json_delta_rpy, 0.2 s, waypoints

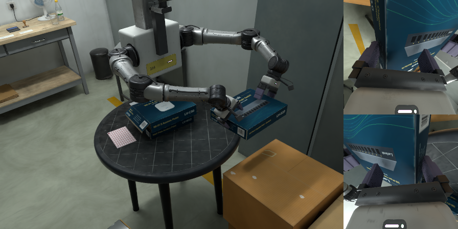R 645 -19 948, 0 54 -84, 0 -84 -54, 94. L 646 202 949, 0 -54 -84, 1 -84 54, 94. Base. Camera 1433 -882 1724, -70 47 -54, 61 79 -9

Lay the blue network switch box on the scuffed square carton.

{"right": {"position": {"x": -0.3, "y": 10.1, "z": 5.0}, "rotation": {"roll": 1.9, "pitch": -0.1, "yaw": -0.4}}, "left": {"position": {"x": -0.1, "y": -11.3, "z": 4.2}, "rotation": {"roll": -2.1, "pitch": -0.3, "yaw": -0.8}}, "base": {"forward": 7.6, "left": 0.0, "turn_left": 0.0}}
